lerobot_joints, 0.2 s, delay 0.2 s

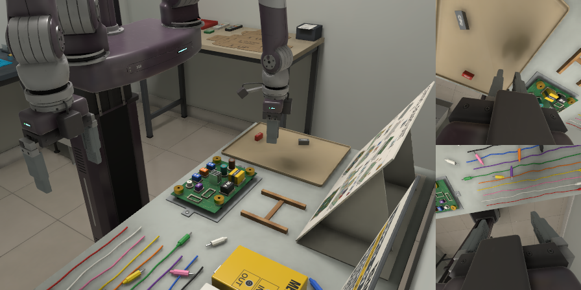R joints 45 15 31 106 1 28 -46, 299 -427 244, 0 1 -100, 0 -100 -1, 94. L joints -9 44 34 94 2 9 26, 409 132 83, 0 -1 -100, 33 -94 1, 24. Torso joints 828. Base. Camera 833 -739 606, -50 71 -50, 82 57 -2
{"right_j1.pos": 45.2, "right_j2.pos": 14.9, "right_j3.pos": 31.2, "right_j4.pos": 105.8, "right_j5.pos": 0.6, "right_j6.pos": 28.4, "right_j7.pos": -45.7, "right_grip.pos": 100, "left_j1.pos": -8.9, "left_j2.pos": 43.6, "left_j3.pos": 33.5, "left_j4.pos": 93.6, "left_j5.pos": 2.4, "left_j6.pos": 8.9, "left_j7.pos": 25.9, "left_grip.pos": 25, "t1.pos": 828.4, "forward.pos": 0.0, "left.pos": 0.0, "turn_left.pos": 0.0}

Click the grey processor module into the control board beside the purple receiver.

{"right_j1.pos": 45.2, "right_j2.pos": 14.9, "right_j3.pos": 31.2, "right_j4.pos": 105.8, "right_j5.pos": 0.5, "right_j6.pos": 28.4, "right_j7.pos": -45.7, "right_grip.pos": 100, "left_j1.pos": 7.5, "left_j2.pos": 48.9, "left_j3.pos": 30.5, "left_j4.pos": 86.5, "left_j5.pos": -0.4, "left_j6.pos": 14.0, "left_j7.pos": 21.4, "left_grip.pos": 25, "t1.pos": 828.4, "forward.pos": -0.1, "left.pos": 0.0, "turn_left.pos": 0.0}
